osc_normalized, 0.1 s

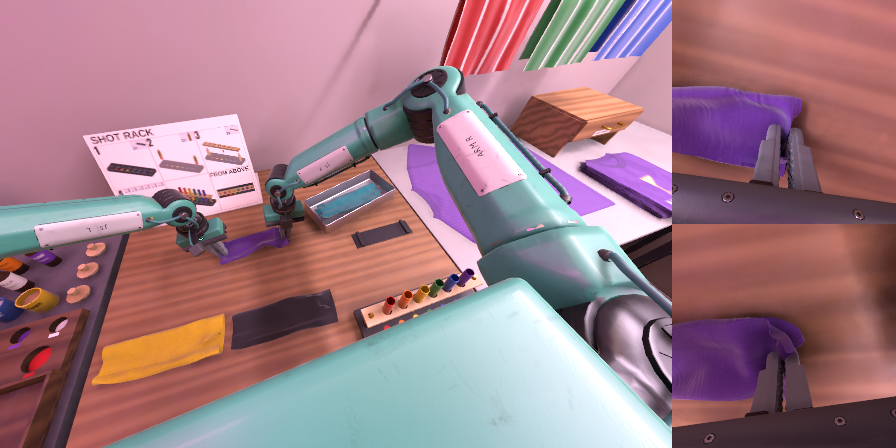R 591 -24 838, -1 13 -99, -1 -99 -13, 4. L 593 173 837, 1 -13 -99, 0 99 -13, 8. Base. Camera 129 -26 1416, 60 -22 -77, -35 -94 0

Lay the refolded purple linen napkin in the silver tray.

[0.001, 0.001, 0.026, 0.000, 0.000, 0.000, 0.89, -0.001, -0.002, 0.026, -0.001, 0.001, 0.006, 0.91, 0.000, 0.000, 0.000]
